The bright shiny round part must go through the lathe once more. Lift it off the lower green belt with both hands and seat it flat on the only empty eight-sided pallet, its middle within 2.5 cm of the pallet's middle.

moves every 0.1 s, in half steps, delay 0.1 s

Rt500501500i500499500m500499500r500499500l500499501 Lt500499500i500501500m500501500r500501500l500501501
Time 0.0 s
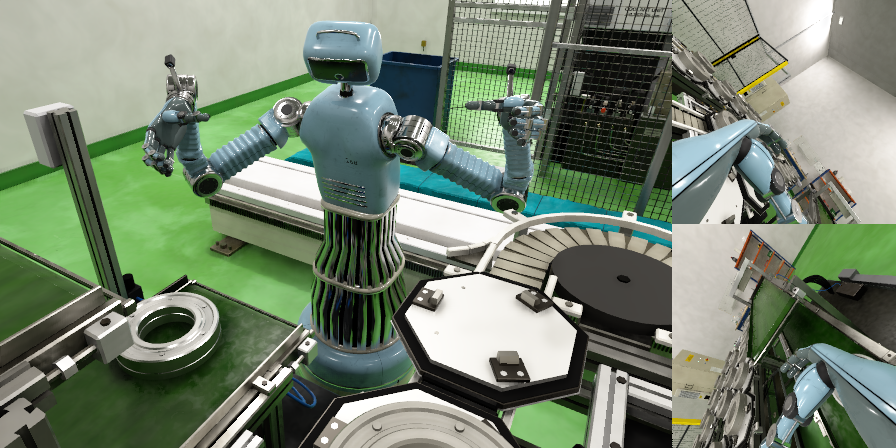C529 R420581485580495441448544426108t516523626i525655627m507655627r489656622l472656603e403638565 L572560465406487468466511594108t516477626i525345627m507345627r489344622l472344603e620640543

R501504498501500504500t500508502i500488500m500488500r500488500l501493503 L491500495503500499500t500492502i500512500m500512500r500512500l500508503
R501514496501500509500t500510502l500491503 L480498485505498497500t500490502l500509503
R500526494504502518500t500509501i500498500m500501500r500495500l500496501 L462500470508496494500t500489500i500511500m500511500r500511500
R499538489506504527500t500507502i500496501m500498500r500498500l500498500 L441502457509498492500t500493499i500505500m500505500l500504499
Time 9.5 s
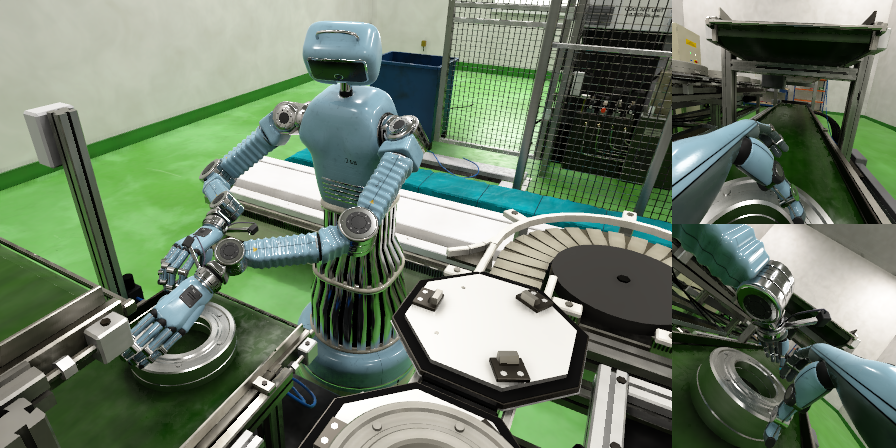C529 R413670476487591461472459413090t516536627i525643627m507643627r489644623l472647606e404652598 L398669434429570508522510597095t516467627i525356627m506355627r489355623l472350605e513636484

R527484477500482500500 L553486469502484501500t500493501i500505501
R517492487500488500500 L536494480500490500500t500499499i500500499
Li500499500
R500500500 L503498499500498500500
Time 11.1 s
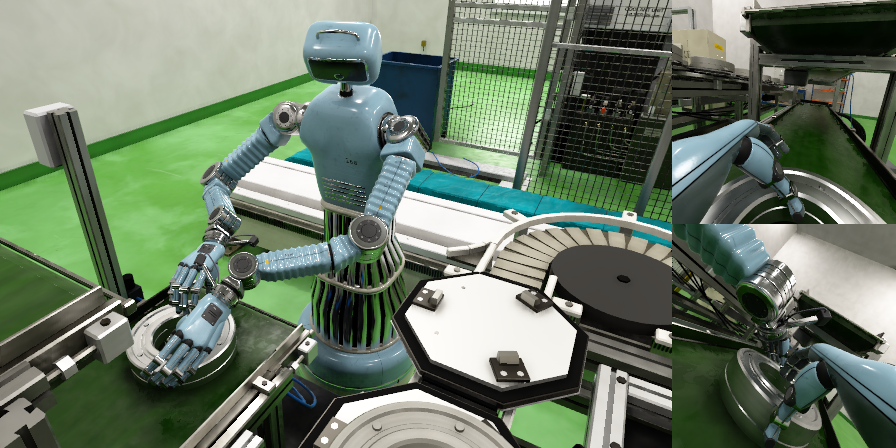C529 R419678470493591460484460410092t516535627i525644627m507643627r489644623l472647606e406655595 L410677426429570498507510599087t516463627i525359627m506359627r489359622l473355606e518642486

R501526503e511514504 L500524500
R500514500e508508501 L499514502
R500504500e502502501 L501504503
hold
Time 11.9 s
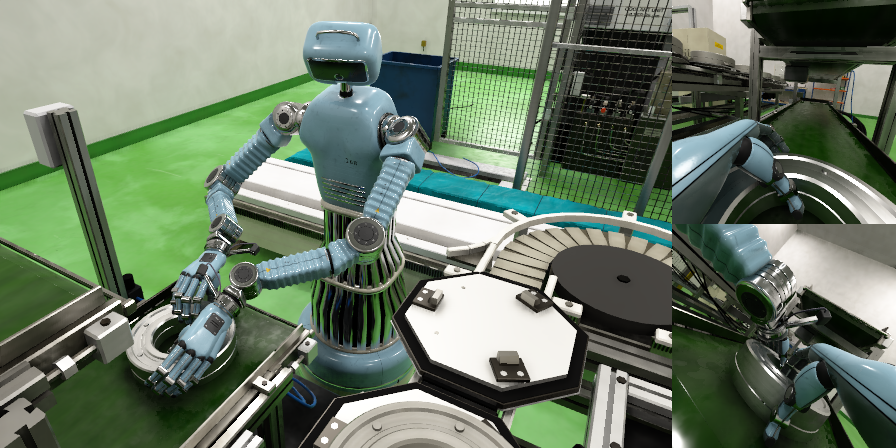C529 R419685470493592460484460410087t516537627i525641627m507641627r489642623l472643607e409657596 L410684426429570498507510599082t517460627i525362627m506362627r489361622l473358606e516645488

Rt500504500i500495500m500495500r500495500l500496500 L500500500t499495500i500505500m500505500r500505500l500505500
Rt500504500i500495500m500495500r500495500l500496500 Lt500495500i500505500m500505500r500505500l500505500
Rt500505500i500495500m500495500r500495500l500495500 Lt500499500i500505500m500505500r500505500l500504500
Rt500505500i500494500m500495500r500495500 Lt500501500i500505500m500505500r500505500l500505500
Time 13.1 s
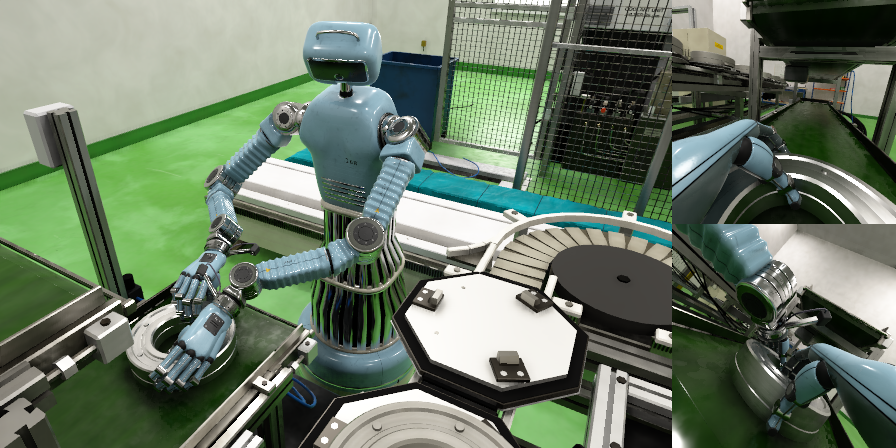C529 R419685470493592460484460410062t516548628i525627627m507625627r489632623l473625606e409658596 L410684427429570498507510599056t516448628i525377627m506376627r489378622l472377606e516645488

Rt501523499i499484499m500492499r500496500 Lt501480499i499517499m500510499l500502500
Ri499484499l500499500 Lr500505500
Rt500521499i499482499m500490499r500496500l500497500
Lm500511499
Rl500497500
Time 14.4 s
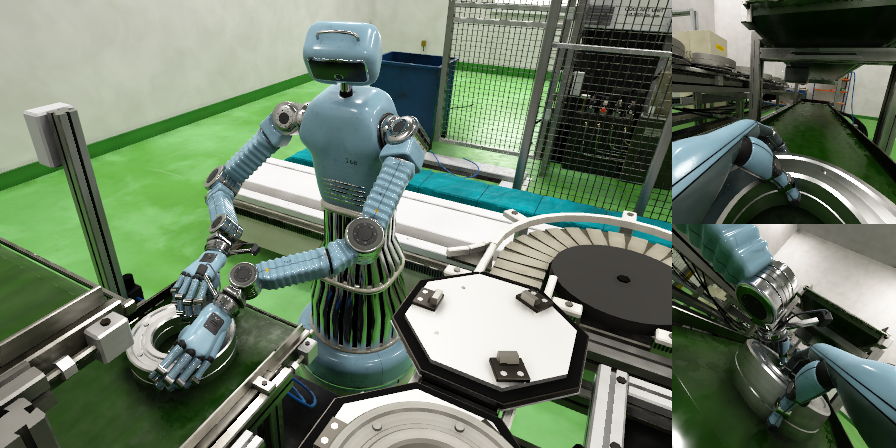C529 R420685470493592461484460410056t516552628i525625627m507624627r489630622l473623606e409658596 L410684427429570497506511599052t516445629i525377627m506376627r489378622l472379606e516645488

R501472498 L501474498
R502460501 L503460499
R501452503 L502448501
R503448505 L501452503e511476480
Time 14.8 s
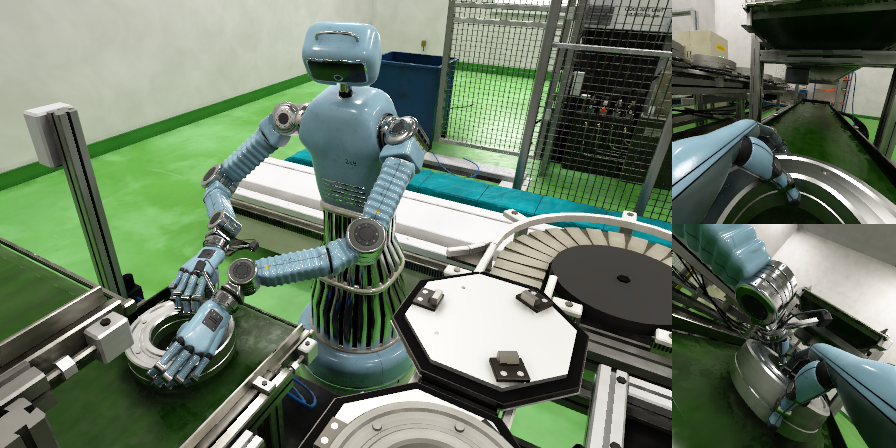C529 R419682470493592461484460410056t516552628i525625628m507624627r489630622l473622606e407656595 L410681426429570497506510599052t516445629i525377628m506376627r489378622l472379606e517644487

R501456503 L503454503
R501466503 L506462502
L504476501
R501490503
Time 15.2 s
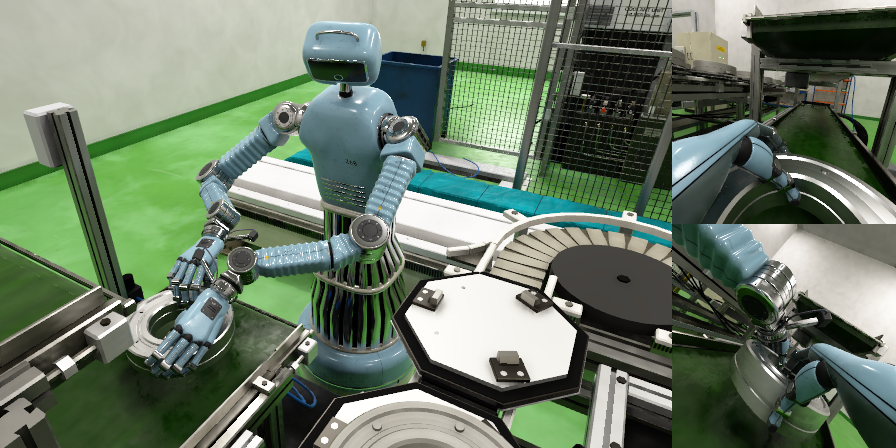C529 R419674470493592461484461410056t516552628i525625628m507623627r489630623l473622606e404652594 L410674426429570497506510599052t516445629i525377628m506376627r489378623l472379606e518641484

hold
hold
R507480498497498501500 L509480497
R514468490 L518468489502500501500
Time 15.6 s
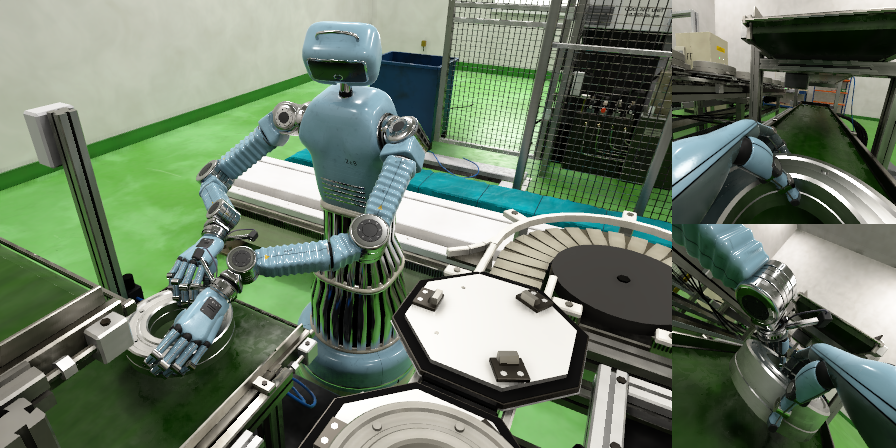C529 R419674470493592461484460410056t516552628i525625628m507623627r489630623l473622606e404652594 L410673426429570497506511599052t516445629i525377628m506376627r489378623l472379606e518641484

R523454482497496501500 L530454480
R529444478498494499500 L538444475502498501500
R535432472498494499500e484468453 L547430467502496501500e537466470
R541422467497492501500 L554422465502496501500e542460468
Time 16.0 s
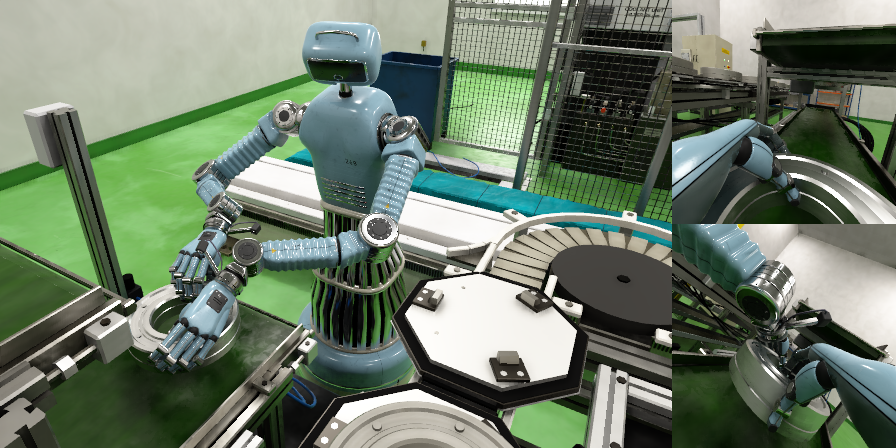C529 R424665465495592460486460409056t516552628i525625628m507623627r489630623l473622606e403649588 L416664421429570495503511599052t516445629i525377628m506376627r489378623l472379606e523638481

R543416466499490502500 L561416463502494501500e546458469
R545416467499490502500 L563416464503494499500e546460471
R545416467498490499500 L565414465501494498500e545458473
R546416469498488499500 L566416467502492501500e546458477
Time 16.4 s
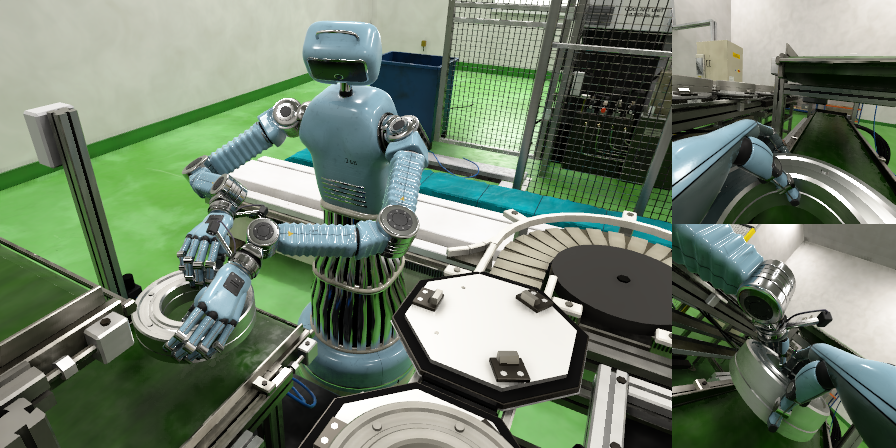C529 R434649456497592461493460408056t516552628i525625628m507623627r489630623l473622606e400641575 L429648412430570490496510599052t516445629i525377628m506376627r489378623l472379606e532630475

R548416470497488501500 L568416468502492501500e545458479
R548420470497488501500 L571418471502492501500e548458482
R550422470498488499500 L573422472502490501500e545460486
R551422473498488499500 L575422472500490500500e544460489
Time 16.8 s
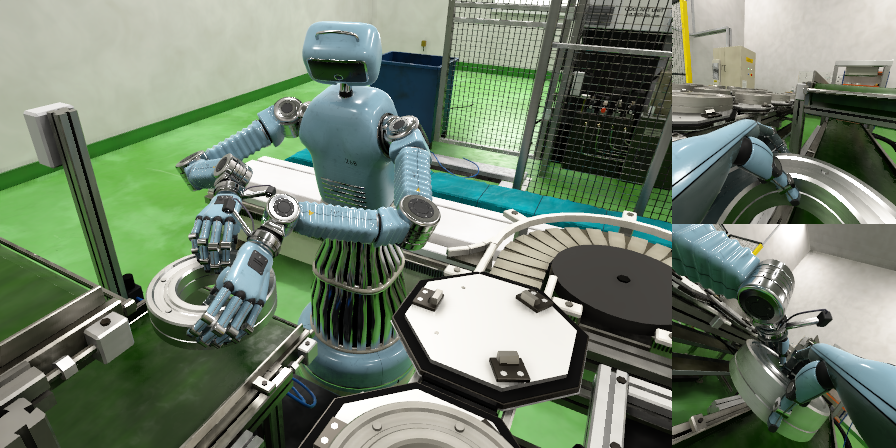C529 R445633449501592461501461408056t516552628i525625628m507623627r489630623l473622606e401631562 L444632404430570484487510599052t516445629i525377628m506376627r489378623l472379606e541622471

R555426474496486499500 L579426474502492501500e547462493
R556430472496486501500 L580428474502490501500e548462495
R560434474497486501500 L584434476502490501500e548464495
R560436474498486499500 L585436478502490501500e551466498
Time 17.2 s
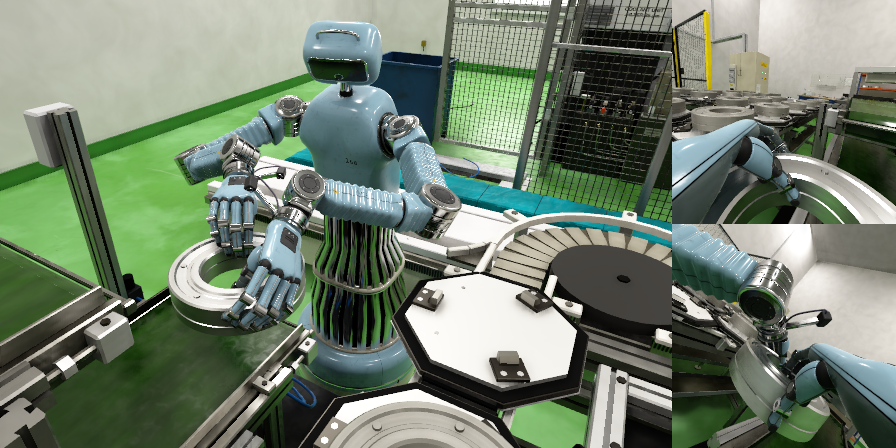C529 R457619442505592460511460409056t516552628i525625628m507623627r489630623l473622606e404622550 L461617397432570477478510597052t516445629i525377628m506376627r489378623l472379606e550614469

R563440475498486499500 L589438479502488501500e550466502
R565442476496484499500 L593442481502488501500e551470506
R567450476496484499500 L594450483502488501500e554468508
R569456477498484499500 L596456484502488501500e556470510
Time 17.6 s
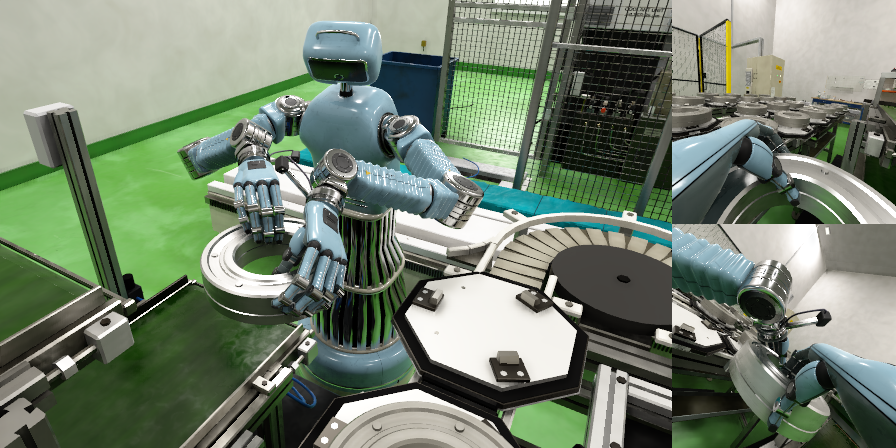C529 R470609436509592461520460410056t516552628i525625628m507623627r489630623l473622606e411613539 L478608392435570471469510594052t516445629i525377628m506376627r489378623l472379606e561608470

R571462477498484499500 L598460484502488501500e556476515
R574464481496484499500 L601462488502488501500e556476517
R576472481496486499500 L602470490503488499500e560478522
R576478481496486499500 L602476490502488501500e559478524
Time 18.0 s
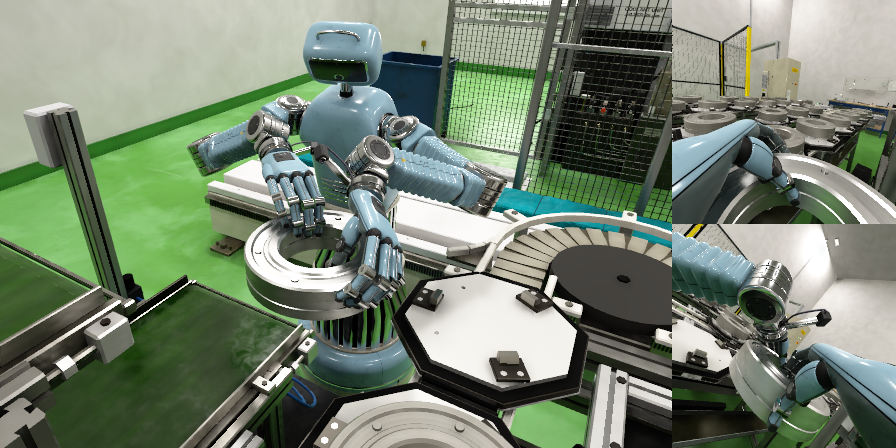C529 R489601430514592463531460414056t516552628i525625628m507623627r489630623l473622606e421606530 L502600387439570463456510589052t516445629i525377628m506376627r489378623l472379606e573603473

R578482482496484499500 L604482493502488501500e562478529
R577490484498484499500 L604488497502488501500e563478534
R578492486496486499500 L604490499502488501500e561472537
R580498489496486499500 L603498501502488501500e557472538
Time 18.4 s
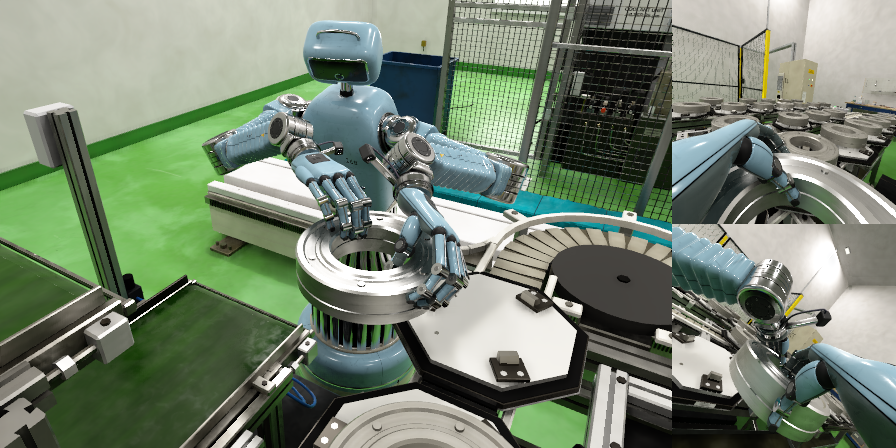C529 R505600426517592465540461417056t516552628i525625628m507623627r489630623l473622606e432602523 L523599384443570457448510585052t516445629i525377628m506376627r489378623l472379606e586599479

R578504488497486497500 L601502500502490501500t500483498m500510499r500505500e559470545
R580508489497486497500 L602506503502490501500e554462548
R581510491496488499500 L602508505500490500500e549456550
R580514495496488499500 L601512509500490500500e542448552
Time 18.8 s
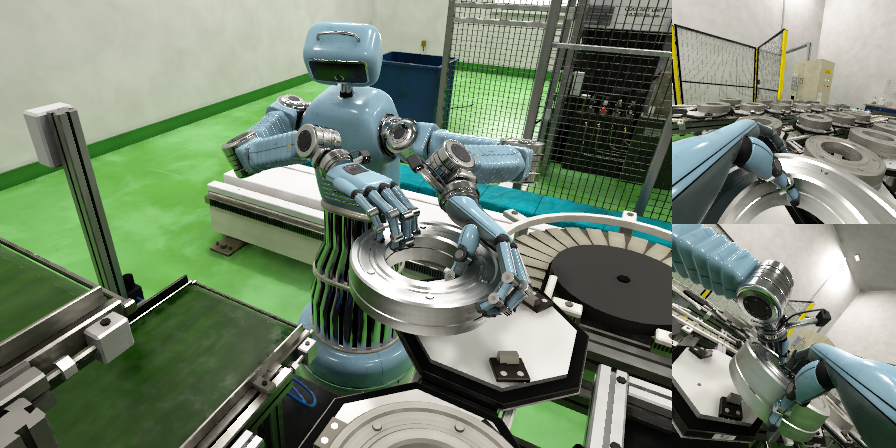C529 R526603422521592467549461423056t516552628i525625628m507623628r489630623l473622606e445602518 L548603383449570450438510578053t516446629i525377628m506376627r489378623l472379606e598593488

R575518496497488497500 L596516509502490501500e531440551
R569520496497488497500 L590518509502492501500e518434546
R559516499496490499500e550498496 L576514511502494501500e508440539
R548514501498494499500e537488498 L559510512502494501500e481406532
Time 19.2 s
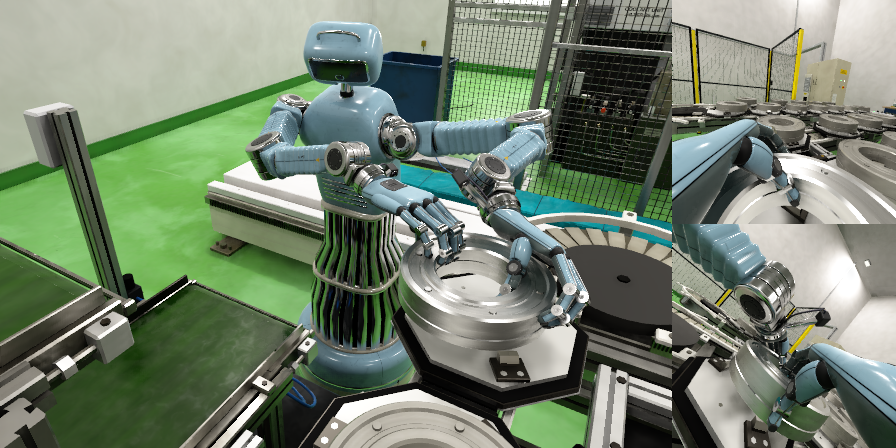C529 R543610420524592469556461427056t516552628i525625628m507623628r489630623l473622606e460602516 L569608383453570446432510572053t516446629i525377628m506376627r489378623l472379606e605582499

R533508503499496497500e527490496 L547512512t502481498i499516498m500509499r500504499l500502500e498458518
R520506503499496497500e520498498 L533506509502498501500e507498511
R508496501e508496501 L517498506e508506503
R499494504e500498500 Le499496502
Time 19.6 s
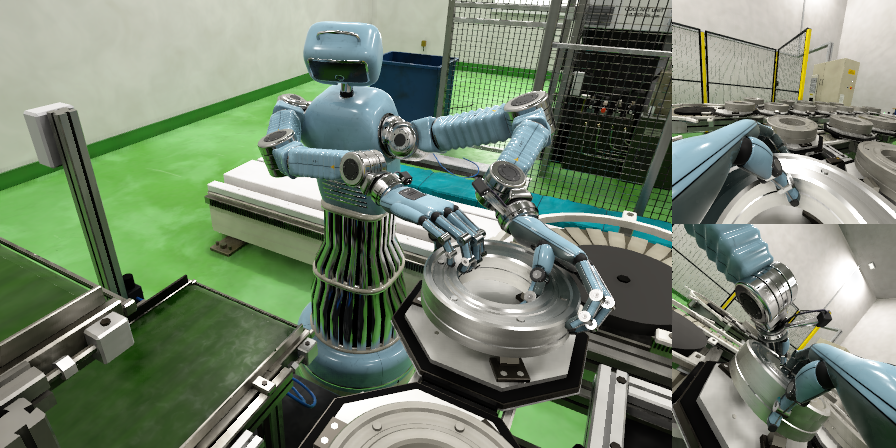C529 R551613420525592469558460429056t517552628i525625628m507623628r489630623l473622606e467600515 L578612384455570444429510570053t516446629i525377628m506376628r488378622l472380606e605574503

Re495498503 L499486508502502501500
hold
hold
R494502506 L499502508
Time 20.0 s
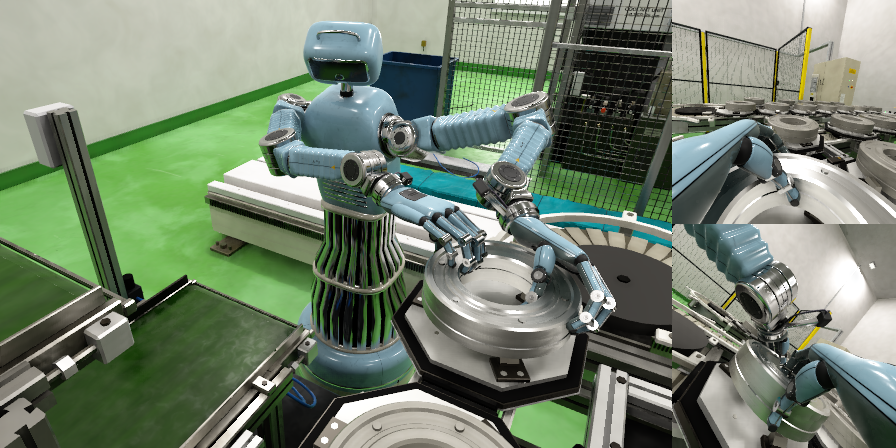C529 R551613420525592469558460429056t516552628i525625628m507623628r489630623l473622606e467599515 L578612384456570444429510570053t516446629i525377628m506376628r488378622l472380606e605575503

R493510508e487508500 L499510510
R493516508e485506501 L497516509
R494516506e489506501 L499516510
R494514506e491504501 L499514510
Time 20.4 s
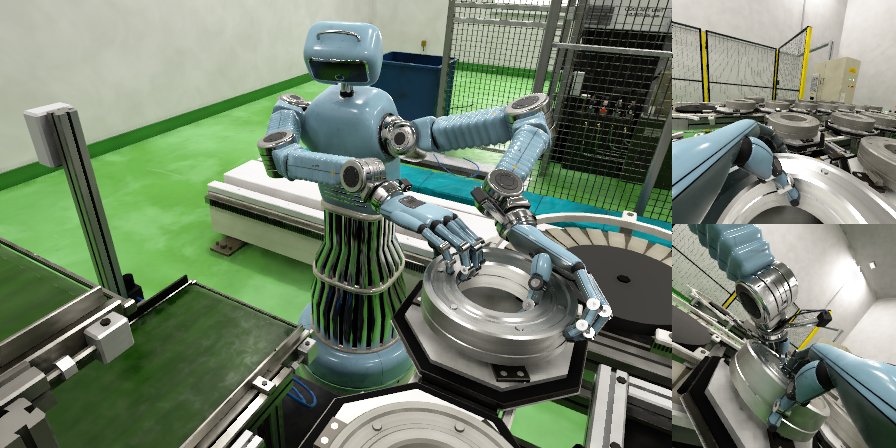C529 R551617420525592469558460429056t516552628i525625628m507623628r489630623l473622606e466600515 L578616384456570444429511570053t516446629i525377628m506376628r488378622l472380606e605575503

R496512507e492502499 L499512508
R496502507e494500500 L499502508
Re496500501 Lt500481498r500504500l500501500
Ri499483498m499491499r500496500l500498501
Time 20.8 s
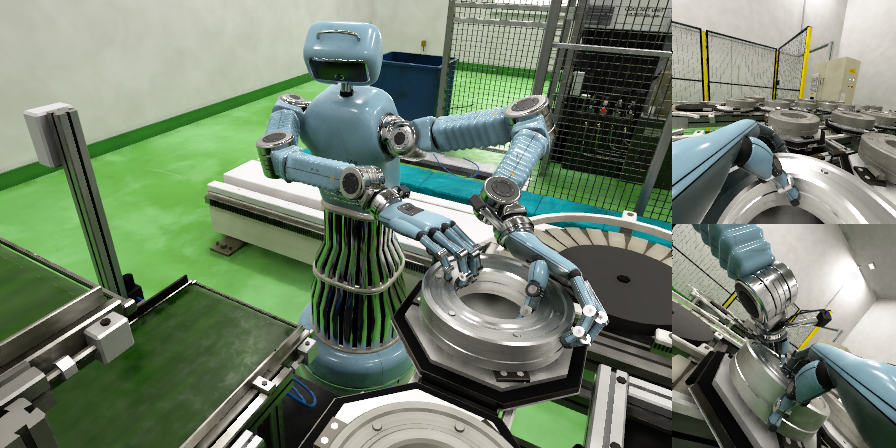C529 R550620420526592469558460429056t516552628i525625628m507623628r489630623l473622606e465601515 L578619385456570444429511570053t516446629i525377628m506376628r489378622l472380606e606577502

R497496503
hold
R497502503t500516500i499487499m499493499r500497500l500499501 L499504504501502503500t500486499i499512499m500507499r500503500
Rt500505500i500496500m500498500r500499500 Lt500495500i500504500m500502500r500501500l500501500
Rt500499500i500501500m500501500r500501500l500501500 L501502504504502501500t500501500i500499500m500499500r500499500l500499500
Rt500496500i500503500m500503500r500503500l500503500 Lt500504500i500497500m500497500r500497500l500497500
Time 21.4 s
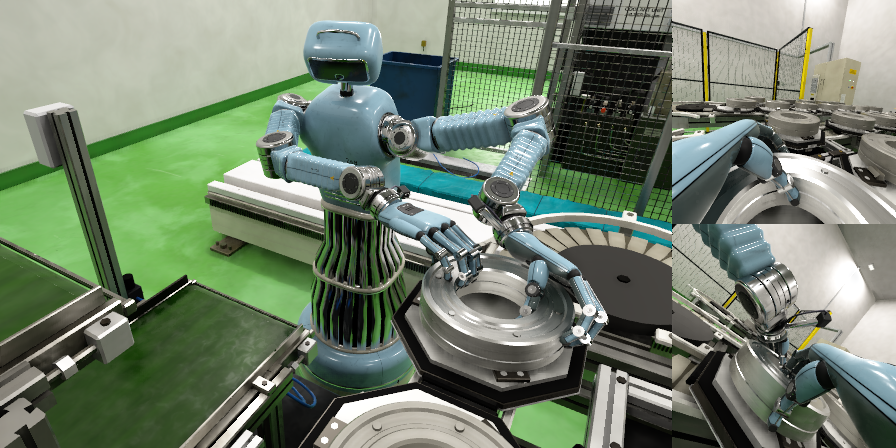C529 R550620421526591469558459430056t516552628i525626628m506624628r489631623l472622606e465601515 L577619385456569443429511569053t516445629i525376628m506376628r488378622l472380606e606577502

Rt500495500i500504500m500505500r500505500l500504499 Lt500505500i500495500m500495500r500495500l500494500
Rt500485499i500513500m500516500r500510499l500518500 Lt500516499i500484500m500484500r500483500l500476499
Rt500488499i500515499m500516499r500512499l501516500 Lt500518497i500485499l500480500
Rt500492499i500508499m500509499r500505500l501510501 Lt500510498i500491499m501491499
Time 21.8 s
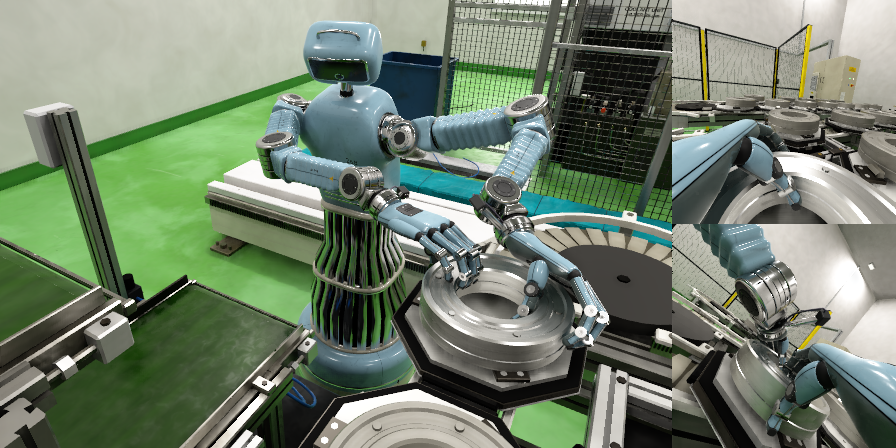C529 R550621421526591469558460430065t516548628i525630628m506629628r489635623l472626606e465602515 L578619385455570445429510570062t516450629i525372628m506371628r488373623l473375606e606577502

R500496500t500499499r500499500l500504500 L499496502t500502499m501499499
R499484502i500498500l499503500e498478499 L499482502i500501500
R499468504m500499500e493462502 L499460502
R490448509e485460501 L498434506t500499500e496472513
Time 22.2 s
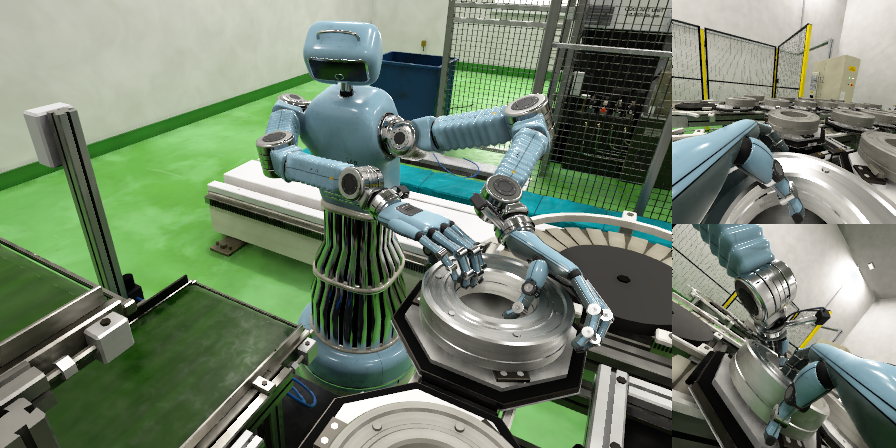C529 R550620420526591469558459429085t516539627i525641627m507641627r489641622l473642606e465600515 L578618385455570445429510570086t516463627i525360627m507360627r488359622l472356606e605576503

R484436516497500497500e473466504 L497418509e494462519
R470434521488504492500e445484507 L496412518e494456525
R461442529480506485500 L498410525
R451452534475506481500 L499420534
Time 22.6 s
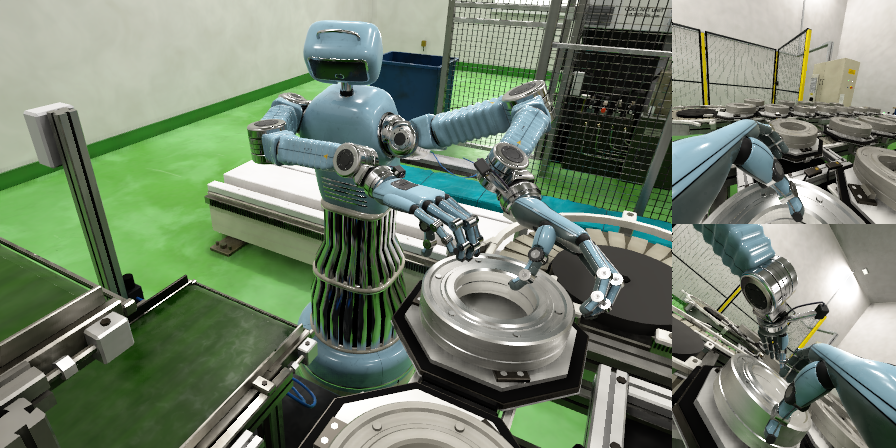C529 R547607423528589465556455430084t516540627i525640627m507640627r489640622l472643606e458593516 L578602387455570445429510570085t516462627i525360627m507360627r488359622l473356606e604568507

R442458535473508480500 L502432539
R433464535477508482500 L503440547
R432470532482506485500 L504448550
R443478525490502492500 L503462541
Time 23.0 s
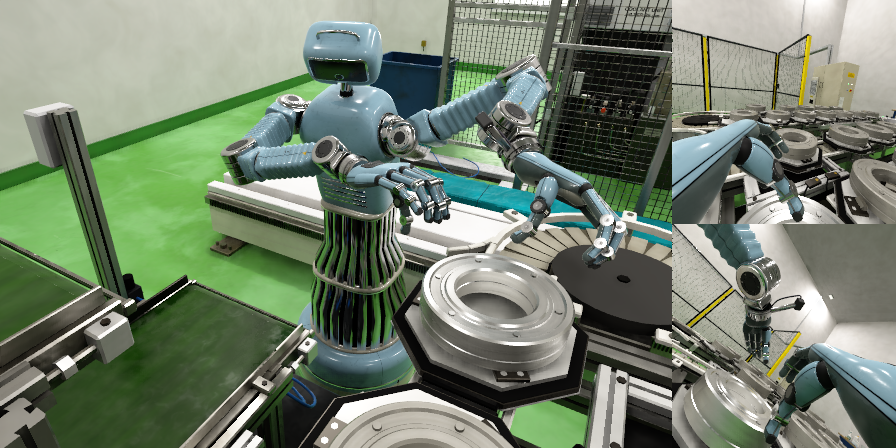C529 R534597429537576447544435438084t516540627i525640627m507640627r489640622l472643606e442609520 L578586395455570445429510570085t516462627i525360627m507360627r488359622l473356606e602557516

R461488514 L503478528e504488527
R481494506500500500500 L504490514e506500513
hold
hold
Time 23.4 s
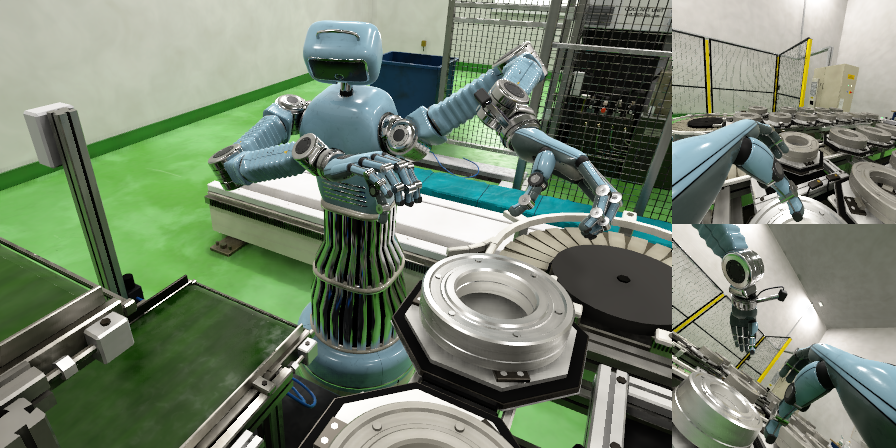C529 R525593433539572443541431441084t516540627i525640627m507640627r489640622l472643606e435613523 L578581402455570445429510570085t516462627i525360627m507360627r488359622l473356606e603553523

hold
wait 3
R501500503 L497498501
hold
L499498502
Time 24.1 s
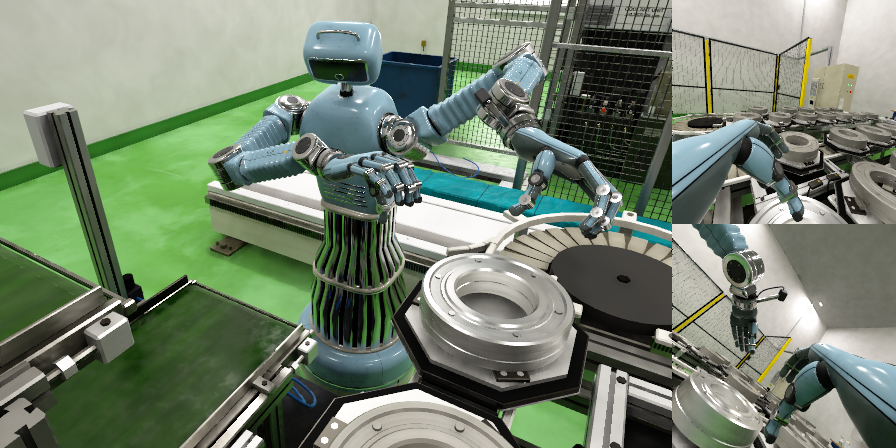C529 R525593433539572443541431440084t516540627i525640627m507640627r489640622l472643606e435613523 L578581402455570445429510570085t516462627i525360627m507360627r488359622l473356606e603553523

hold
hold
hold
hold
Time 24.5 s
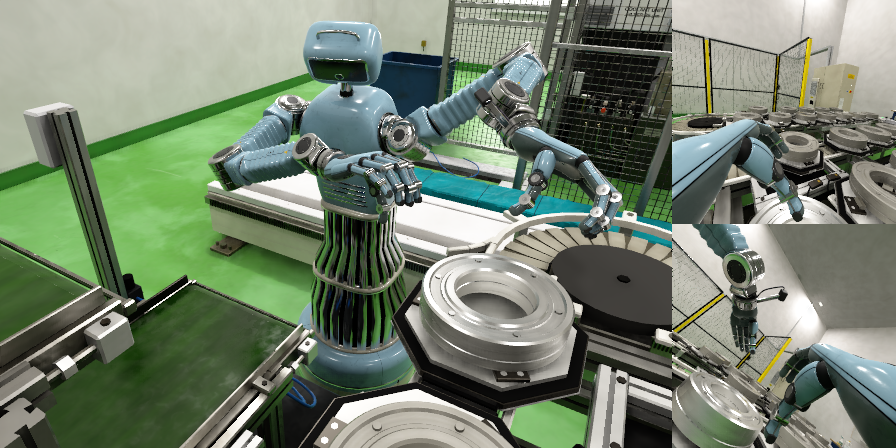C529 R525593433539572443541431440084t516540627i525640627m507640627r489640622l472643606e435613523 L578581402455570445429510570085t516462627i525360627m507360627r488359622l473356606e603553523

hold
hold
hold
hold
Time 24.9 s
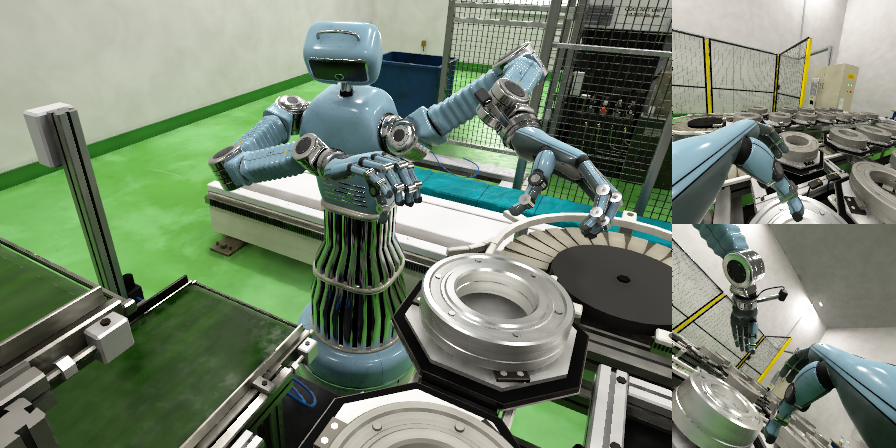C529 R525593433539572443541431440084t516540627i525640627m507640627r489640622l472643606e435613523 L578581402455570445429510570085t516462627i525360627m507360627r488359622l473356606e603553523

done
